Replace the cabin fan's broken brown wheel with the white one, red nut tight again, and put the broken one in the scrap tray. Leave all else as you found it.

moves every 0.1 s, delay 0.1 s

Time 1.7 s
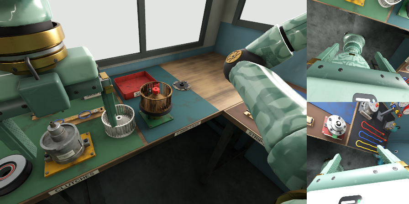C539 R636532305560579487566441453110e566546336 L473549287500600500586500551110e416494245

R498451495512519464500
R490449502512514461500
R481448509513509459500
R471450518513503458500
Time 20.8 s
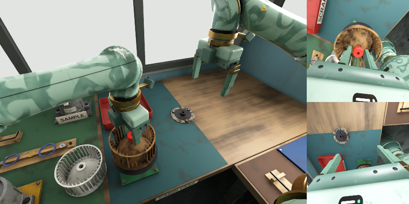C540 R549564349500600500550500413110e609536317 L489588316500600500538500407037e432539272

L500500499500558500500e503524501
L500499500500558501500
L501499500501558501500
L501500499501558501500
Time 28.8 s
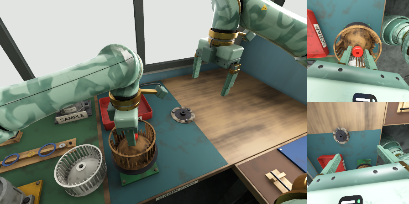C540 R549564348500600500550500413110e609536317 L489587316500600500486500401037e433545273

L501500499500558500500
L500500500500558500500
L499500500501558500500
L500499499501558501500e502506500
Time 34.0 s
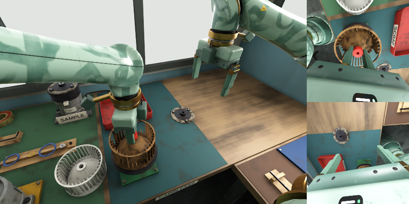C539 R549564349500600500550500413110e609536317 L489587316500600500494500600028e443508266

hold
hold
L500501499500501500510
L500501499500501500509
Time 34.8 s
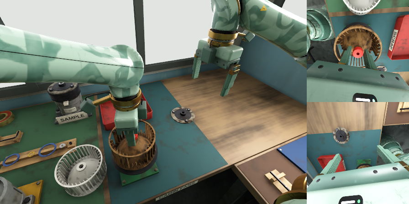C539 R549564349500600500550500413110e609536317 L490587316500600501505499600037e442509266

L500499500500551500500
L499500500500557501500
L500500499500558501500
L500500499500558500500
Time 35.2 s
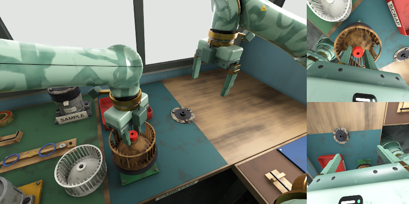C540 R549564349500600500550500413110e609536317 L489587316500600501569500572037e437517269

L500500500500558500500
L500500500500558500500
L501499499500558501500
L501500499501558501500
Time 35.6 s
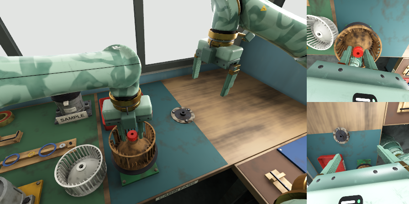C540 R549564349500600500550500413110e609536317 L490587316500600500599500486037e433526271

L500500499501558500500
L500500500500558500500
L500500500500558501500
L501500499501558501500
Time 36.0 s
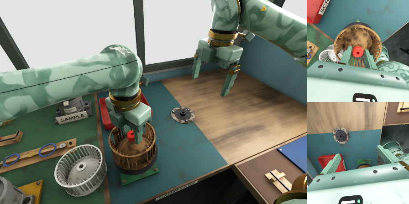C540 R549564349500600500550500413110e609536317 L489587316500600500564500423037e432535272

L501499499500558500500
L500499499500558500500
L500500500501558501500e503523501
L500500499501558501500
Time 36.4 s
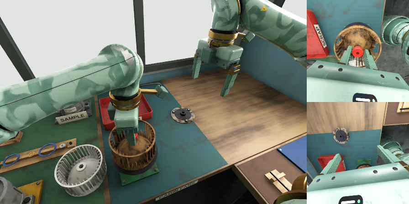C540 R549564349500600500550500413110e609536317 L489587316500600501486501401037e433544273

L500500499500558501500
L500500500500557500500e506522500
L500500500501557500500e505517500
L500500500501558500500e503509500
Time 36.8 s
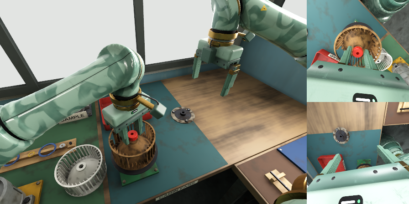C540 R549564349500600500550500413110e609536317 L489587316500600500417500444037e435552273

L500499499501558501500e501501500
L500500499500558501500e501501500
L500500499500558500500e500500500
L500500500500558500500e500501500
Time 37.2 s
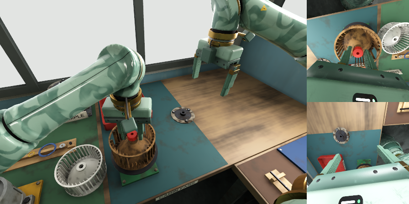C540 R549564349500600500550500413110e609536317 L489588316500600500406500534037e435553273

L500500500501558500500e500500500
L500500499501558500500e499499500
L500499499500558500500
L500499499500558500500
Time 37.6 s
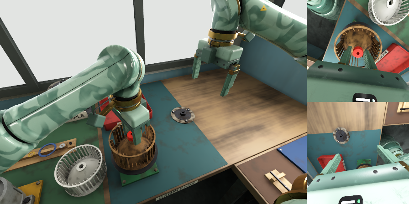C539 R549564349500600500550500413110e609536317 L489588316500600500453499588037e436554273

L500500500500546500500
L500500500500524500500
hold
hold
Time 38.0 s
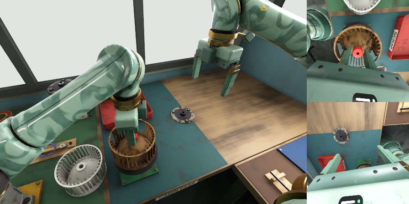C539 R549564349500600500550500413110e609536317 L489588316500600500493500600037e437557272

L500499499501499500463
hold
hold
hold
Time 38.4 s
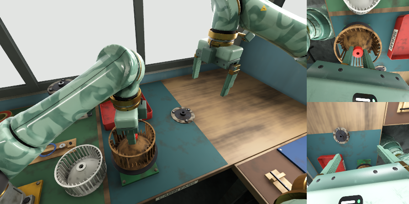C540 R549564349500600500550500413110e609536317 L489588316500600501492499600028e437557272

L500500499500488500500
L500500499499465500500
L500500499499448500500
L500500499499442500500
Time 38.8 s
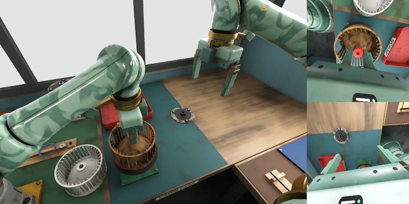C539 R549564349500600500550500413110e609536317 L489588316500600501444499583028e435553273

L500500499499442500500
L500500499499442500500
L500500499499442499500e495482499
L500500499500442499500
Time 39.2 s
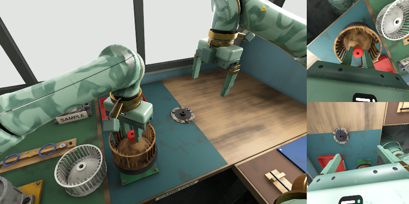C539 R549564349500600500550500413110e609536317 L489587316499600501403499524028e433544273

L500500499500442499500
L500500499500442499500
L500500499500442499500
L500500499500442499500
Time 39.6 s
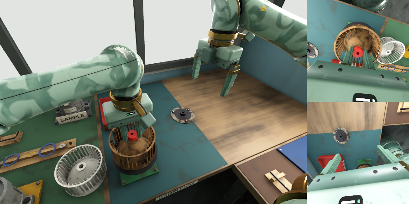C539 R549564349500600500550500413110e609536317 L489587316499600501424500435028e432535272

L500500499500442499500
L500500499500442499500
L500500499500442499500
L500500499500442499500
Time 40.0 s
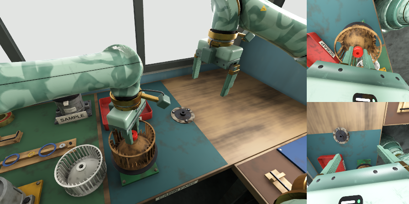C539 R549564349500600500550500413110e609536317 L489587316499600500497500400028e434526271

L500501499500442499500
L500501499500442499500
L500501499500442499500
L500501499500442499500
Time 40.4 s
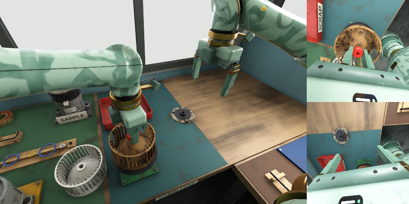C539 R549564349500600500550500413110e609536317 L489587316500600500565501424028e437517269

L500501499500442499500e503491497
L500501499500442499500e500499500
L500501499500442499500e498503501
L500501499500442499500e499499499
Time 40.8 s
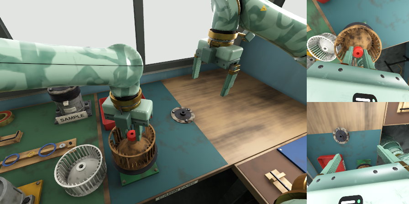C539 R549564349500600500550500413110e609536317 L489587316499600501600501508028e438515269

L500501499500442499500e500500500
L500501499500442499500e497502500
L500501499500442499500e497504501
L500501499500442499500
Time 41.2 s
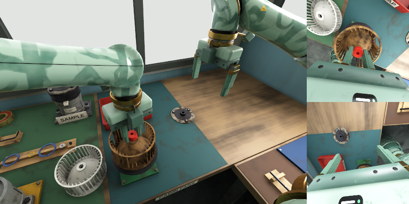C539 R549564349500600500550500413110e609536317 L489587316499600500569501572028e438515269

L500501499500442499500
L500501499501442499500
L500500499501455499500
L500498499501477499500
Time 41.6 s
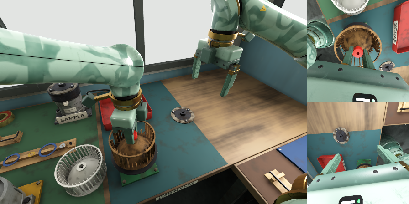C539 R549564349500600500550500413110e609536317 L489587316500600501494499600028e442508266

L500497499
hold
hold
hold
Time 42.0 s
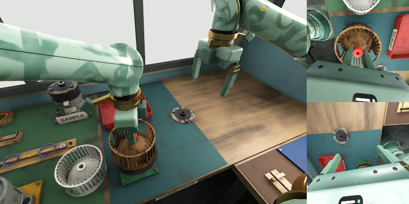C540 R549564349500600500550500413110e609536317 L490587316500600501493499600028e443507266

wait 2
R490503491500494500460 L500489499
R479506483500488500460 L499477499
R471509477500484500460 L491466495
R467510473500482500462 L481463491
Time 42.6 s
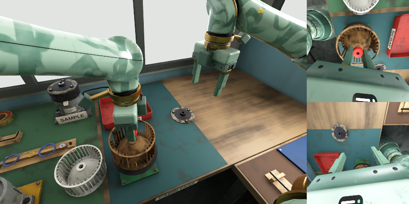C540 R543566344500600500559500419070e606536319 L489580316500600501493499600028e441503263

R465511472500481500500 L467472484
R465511472500480500500 L456486478
R465511473500480500500 L450495476499500501500
R465511472500481501500 L448499475
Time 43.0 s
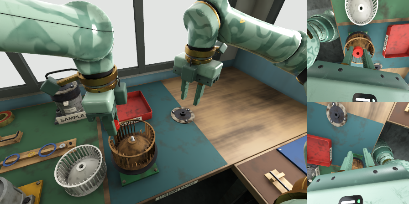C539 R529571333501600500579500439032e596537326 L475571309501600502493498600028e426497254

R466511472500481501500 L448500475
R466511472499480500500 L449500475
R466511473499481500500 L448500475
R467510474500482500500 L448501475
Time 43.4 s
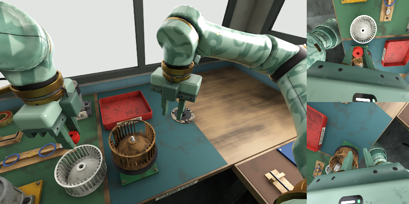C539 R513576320501600500594499466032e582539332 L451571298500600501493499600028e409496241

R473508479500485501500 L448500475
R481506485500489501500 L449500475
R491503492 L449500475
R497501497500498500500 L449500475
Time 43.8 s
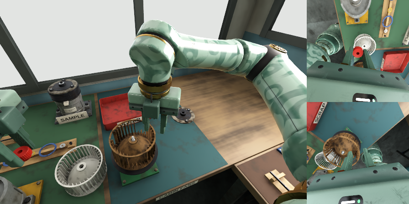C539 R505579314500600500598500482032e572540335 L432571289500600501493499600028e395499226

L448500475
L448500475
L451500476
L455500478
